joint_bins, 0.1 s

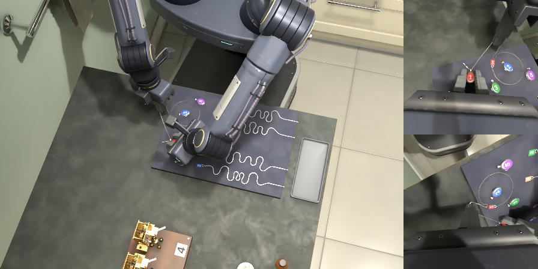R joints -29 44 -8 101 -9 36 39, 457 -12 29, 6 17 -98, 15 97 17, 0. L joints -1 52 -2 81 23 56 67, 531 68 28, -11 -60 -79, -98 18 0, 18. Torso joints 436. Camera 925 424 1254, -33 -22 -92, -43 90 -6

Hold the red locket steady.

124 126 125 133 126 129 131 1 128 128 128 128 128 128 128 27 128
